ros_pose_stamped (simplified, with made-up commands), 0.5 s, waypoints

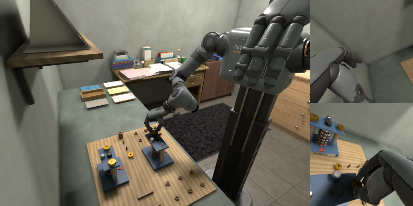R 483 -229 155, 5 -4 -100, 61 -79 7, 14, tips 17 30 123, 25 60 124, 6 61 124, -13 42 60. L 578 182 586, 0 0 -100, -100 -1 0, 96, tips 17 13 122, 29 -106 123, 6 -107 125, -18 -107 121. Base. Camera 917 282 674, -57 -66 -48, -76 65 1
right_pose: {position: {x: 0.4832, y: -0.2286, z: 0.1550}, orientation: {x: 0.946, y: 0.321, z: 0.019, w: 0.030}}
right_gripper: {position: 0.0143}
right_thumb: {thumb_x: 0.0167, thumb_y: 0.0299, thumb_z: 0.1229}
right_index: {index_x: 0.0247, index_y: 0.0601, index_z: 0.1238}
right_middle: {middle_x: 0.0056, middle_y: 0.0612, middle_z: 0.1236}
right_ring: {ring_x: -0.0134, ring_y: 0.0416, ring_z: 0.0597}
left_pose: {position: {x: 0.5779, y: 0.1815, z: 0.5861}, orientation: {x: 0.709, y: -0.705, z: -0.001, w: 0.002}}
left_gripper: {position: 0.0960}
left_thumb: {thumb_x: 0.0169, thumb_y: 0.0126, thumb_z: 0.1220}
left_index: {index_x: 0.0291, index_y: -0.1060, index_z: 0.1235}
left_middle: {middle_x: 0.0056, middle_y: -0.1069, middle_z: 0.1246}
left_ring: {ring_x: -0.0180, ring_y: -0.1070, ring_z: 0.1210}
base: {forward: 0.0000, left: 0.0000, turn_left: 0.000}

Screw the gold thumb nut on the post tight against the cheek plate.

right_pose: {position: {x: 0.4849, y: -0.2296, z: 0.1546}, orientation: {x: 0.718, y: 0.696, z: 0.007, w: -0.001}}
right_gripper: {position: 0.0323}
right_thumb: {thumb_x: 0.0169, thumb_y: 0.0219, thumb_z: 0.1238}
right_index: {index_x: 0.0257, index_y: 0.0699, index_z: 0.1248}
right_middle: {middle_x: 0.0056, middle_y: 0.0701, middle_z: 0.1247}
right_ring: {ring_x: -0.0134, ring_y: 0.0400, ring_z: 0.0664}
left_pose: {position: {x: 0.5792, y: 0.1805, z: 0.5856}, orientation: {x: 0.706, y: -0.708, z: -0.003, w: 0.001}}
base: {forward: 0.0001, left: 0.0000, turn_left: 0.000}
